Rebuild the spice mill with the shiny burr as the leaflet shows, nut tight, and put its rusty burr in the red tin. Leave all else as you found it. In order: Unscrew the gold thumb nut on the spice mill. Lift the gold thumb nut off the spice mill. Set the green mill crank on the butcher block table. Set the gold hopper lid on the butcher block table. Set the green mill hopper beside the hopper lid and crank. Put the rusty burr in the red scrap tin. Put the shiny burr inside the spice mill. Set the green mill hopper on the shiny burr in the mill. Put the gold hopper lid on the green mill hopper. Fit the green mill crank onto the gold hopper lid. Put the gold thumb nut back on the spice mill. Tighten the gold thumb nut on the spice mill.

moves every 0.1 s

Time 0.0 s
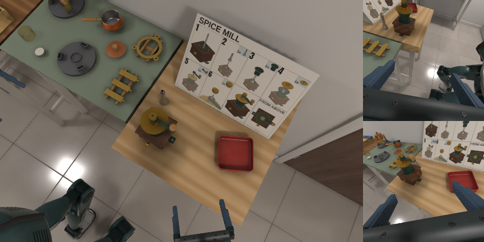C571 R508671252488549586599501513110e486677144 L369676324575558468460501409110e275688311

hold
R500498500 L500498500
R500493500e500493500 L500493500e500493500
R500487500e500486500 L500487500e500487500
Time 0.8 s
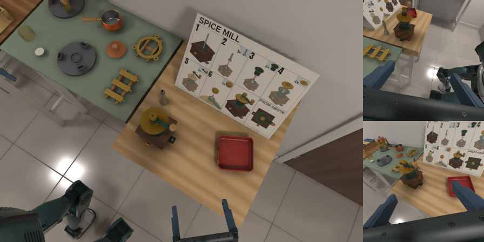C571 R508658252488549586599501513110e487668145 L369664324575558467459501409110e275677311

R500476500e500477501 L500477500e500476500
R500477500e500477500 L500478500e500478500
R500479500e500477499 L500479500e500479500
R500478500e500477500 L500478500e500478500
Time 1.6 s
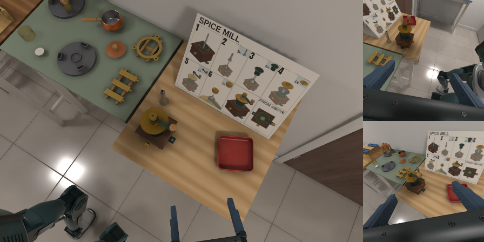C571 R508639252488549586599501513110e487648145 L369645324575558468460501409110e275657311

R500480500e499478499 L500480500e500480500
R500485500e498477497 L500485500e501485500
R500491500e498484497 L500491500
hold
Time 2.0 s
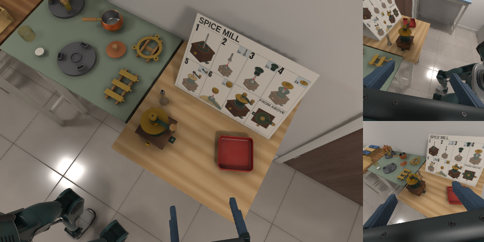C571 R508634252488549586599501513110e486640144 L369639324575558468460501409110e276651311

hold
hold
R500499500
hold
B500499500
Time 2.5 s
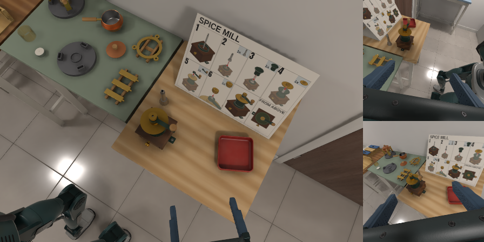C571 R508634252488549586599501513110e486640144 L369639324575558468460501409110e275651311

B502496501
B504492503
B506486505
L501500500 B508481506
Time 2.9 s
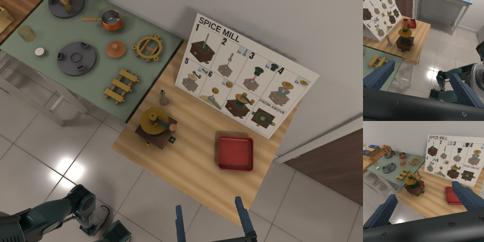C571 R511634253487549586599501514110e490640144 L372639323575558468460501408110e278651309

B510477507
B512474508
B513471510
B514468511
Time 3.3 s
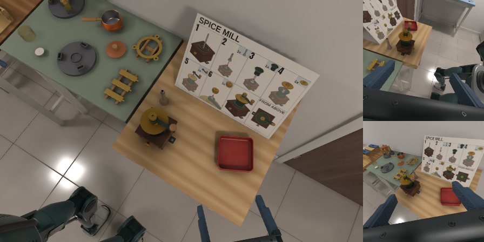C571 R523634253485549586599501517110e503640144 L382639320576558470463501407110e287651304

B515465512
B516463512
B517462512
B517462512
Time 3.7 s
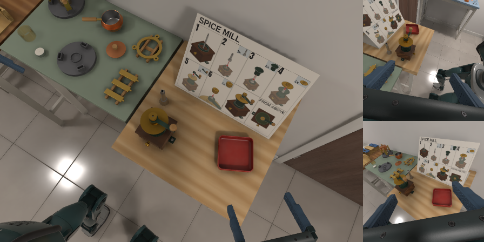C571 R539634254482549585598501520110e522640144 L395639316577558473466501406110e300651297

B517462512
B517463512
B516465512
B515467511
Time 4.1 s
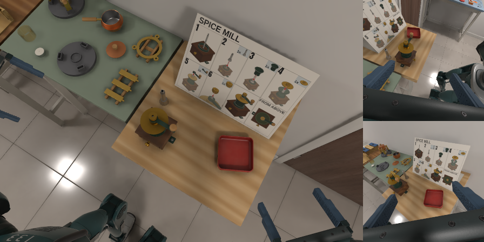C571 R552634256479549584597501523110e541640146 L406639313578558475469501405110e314651290

B513469510
B512472509
B510476508
B509481506
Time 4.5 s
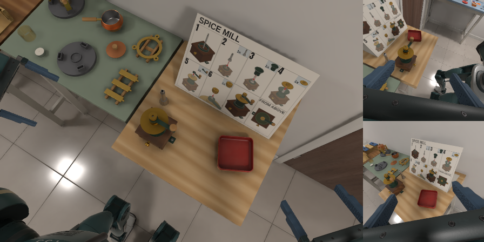C571 R564634257477549584596501526110e555640147 L417639310578558478472501404110e325651285

B507485505
B505490504
B502494502
hold
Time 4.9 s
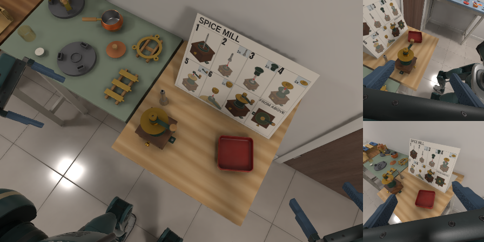C571 R568634258476549584596501527110e561640148 L420639310579558478473501404110e329651283

hold
hold
hold
hold
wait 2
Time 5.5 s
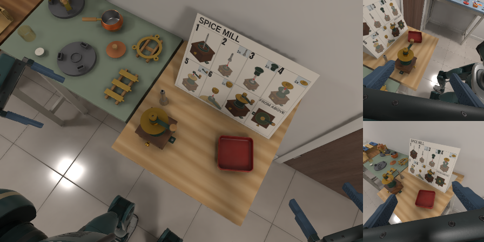C571 R568634258476549584596501527110e561640148 L420639310579558478473501404110e329651283

L500501501501501500500
L500504503502502499500
L500507506503502498500e503509502
L500510508505504498500e505513504
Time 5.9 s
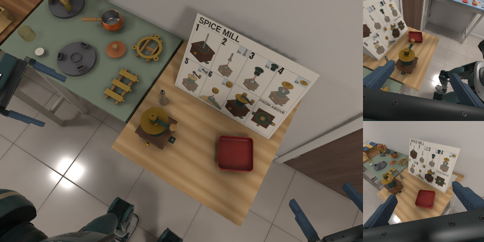C571 R568634258476549584596501527110e561640148 L420641311579557478471504404110e330652284

L501512510506506498500e506513505
L503514511507507497500e508514506
L506518511509509496500e511519507
L509521511511511496500e515521510
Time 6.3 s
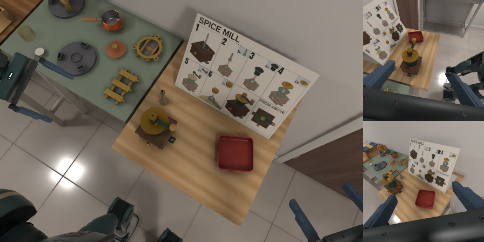C571 R568634258476549584596501527110e561640148 L422648316579556475459518410110e333659286

L513522510512513497500e517519512
L518524508513515497500e521518515
L523524507514517497500
L527525505516520497500
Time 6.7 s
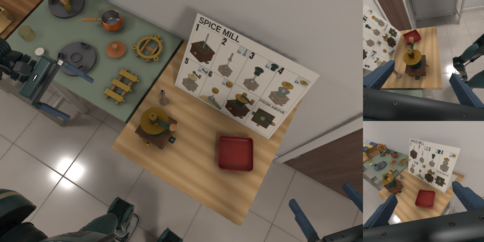C571 R568634258476549584596501527110e561640148 L429657319576558469444534425110e342667293

L532524502518522498500e532511521
L536523499519524498500e534506522
L538521496520526499500e536502522
L538520494521528500500e540497523
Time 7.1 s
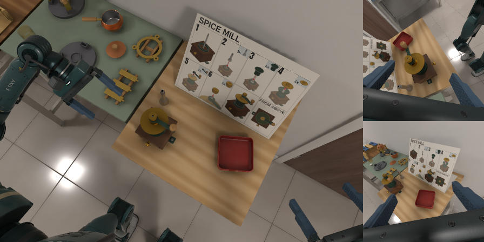C571 R568634258476549584596501527110e561640148 L446668318562567460422553467110e357670302

L538517493522529501500e541492522
L536515492522530502500e541487521
L534514492523530503500e540483519
L530512493523530504500e538480516
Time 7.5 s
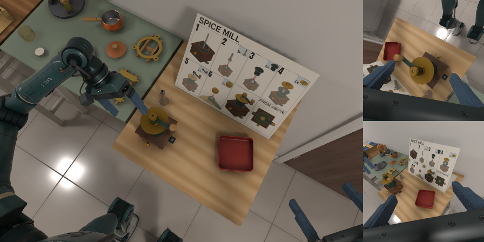C571 R568634258476549584596501527110e561640148 L461675315541583461417552522110e374665311

L526509495522529506500e536478513
L522507498521527507500e534474511
L518505500520526507500e531475508
L515503502519524507500e527476505
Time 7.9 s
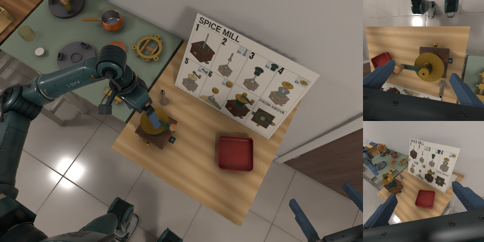C571 R568634258476549584596501527110e561640148 L469677314521594474429533562110e389655316

L512501504517520508500e524474504
L509500505515517508500e520478502
L506499506513515507500e516480501
Re500498499 L504498505510512506500e513484500
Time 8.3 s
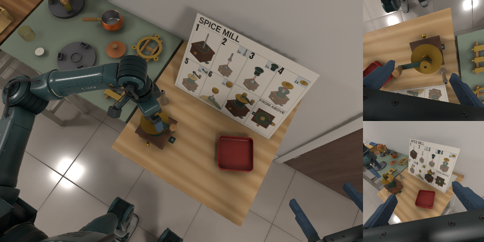C571 R568634258476549584596501527110e561640148 L473678316505600493447509584110e398645317

L503498504507508505500e511490499
Re499497499 L502498503505505503500e506492500
hold
hold
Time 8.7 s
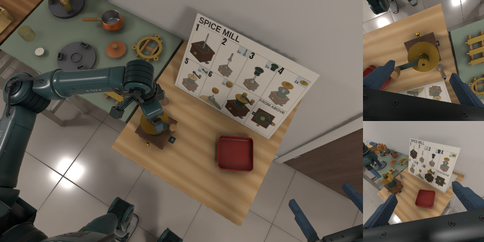C571 R568634258476549584596501527110e561640148 L474677317500600500455500589110e401642317

hold
hold
hold
R490508504498499499460
R478517509495498498460
